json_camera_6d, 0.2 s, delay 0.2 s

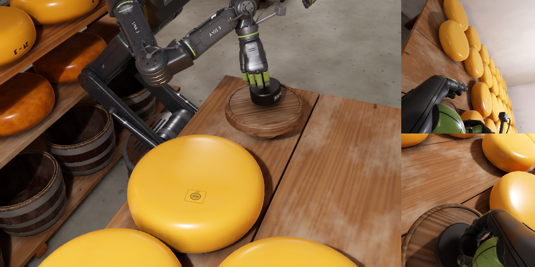R 191 -165 1238, 27 52 81, 7 83 -56, 18, tips 14 29 124, 22 64 126, 4 60 126, -13 54 121, -27 56 109. L 304 -465 1291, -52 51 -68, -79 -60 16, 96, tips 15 12 123, 21 -106 124, 4 -106 125, -13 -107 122, -28 -104 102. Camera 883, -8 -76 -64
{"right": {"position": [0.191, -0.165, 1.238], "rotation": [0.961, -0.203, -0.187, 0.067, 0.828, -0.556], "gripper": 0.018, "thumb": [0.014, 0.029, 0.124], "index": [0.022, 0.064, 0.126], "middle": [0.004, 0.060, 0.126], "ring": [-0.013, 0.054, 0.121], "little": [-0.027, 0.056, 0.109]}, "left": {"position": [0.304, -0.465, 1.291], "rotation": [0.323, -0.617, -0.717, -0.788, -0.595, 0.157], "gripper": 0.096, "thumb": [0.015, 0.012, 0.123], "index": [0.021, -0.106, 0.124], "middle": [0.004, -0.106, 0.125], "ring": [-0.013, -0.107, 0.122], "little": [-0.028, -0.104, 0.102]}}

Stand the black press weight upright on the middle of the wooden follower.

{"right": {"position": [0.192, -0.156, 1.245], "rotation": [0.959, -0.208, -0.191, 0.068, 0.826, -0.559], "gripper": 0.003, "thumb": [0.019, 0.065, 0.107], "index": [0.020, 0.039, 0.116], "middle": [0.005, 0.046, 0.119], "ring": [-0.013, 0.054, 0.121], "little": [-0.027, 0.056, 0.109]}, "left": {"position": [0.304, -0.465, 1.292], "rotation": [0.322, -0.619, -0.716, -0.788, -0.594, 0.159], "gripper": 0.096, "thumb": [0.015, 0.012, 0.123], "index": [0.021, -0.106, 0.124], "middle": [0.004, -0.106, 0.125], "ring": [-0.013, -0.107, 0.122], "little": [-0.028, -0.104, 0.102]}}
